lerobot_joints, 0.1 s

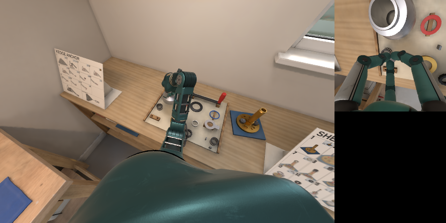R joints 33 36 113 38 -100 158, 539 -185 138, 28 7 -96, -94 -21 -28, 2, tips 0 -8 151, 9 5 152, -9 5 152. Torso joints 557. Base. Camera 97 -24 640, 53 -19 -83, -33 -94 0
{"j1.pos": 33.3, "j2.pos": 35.6, "j3.pos": 112.9, "j4.pos": 37.9, "j5.pos": -99.8, "j6.pos": 158.3, "grip.pos": 1, "thumb_x.pos": 0.0, "thumb_y.pos": -7.7, "thumb_z.pos": 151.2, "index_x.pos": 9.0, "index_y.pos": 5.2, "index_z.pos": 152.0, "middle_x.pos": -8.6, "middle_y.pos": 5.0, "middle_z.pos": 152.2, "t1.pos": 556.9, "forward.pos": 0.0, "left.pos": 0.0, "turn_left.pos": 0.0}

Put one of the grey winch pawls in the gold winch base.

{"j1.pos": 34.7, "j2.pos": 28.8, "j3.pos": 114.7, "j4.pos": 39.2, "j5.pos": -98.7, "j6.pos": 153.5, "grip.pos": 0, "thumb_x.pos": 0.0, "thumb_y.pos": -1.3, "thumb_z.pos": 147.6, "index_x.pos": -3.0, "index_y.pos": -0.8, "index_z.pos": 145.0, "middle_x.pos": 3.4, "middle_y.pos": 0.0, "middle_z.pos": 145.2, "t1.pos": 557.0, "forward.pos": 0.0, "left.pos": 0.0, "turn_left.pos": 0.0}
